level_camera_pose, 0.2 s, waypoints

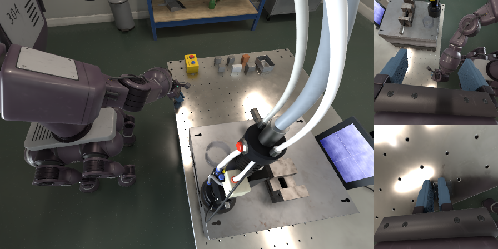R -35 753 624, 46 89 -6, -14 0 -99, 12. L -69 181 651, 22 57 -79, -97 16 -16, 94. Camera 774, 0 86 51, 100 0 0
R491688406546589494486500401012 L483545413522557421403516484094

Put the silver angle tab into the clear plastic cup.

R491689406546589494486500401000
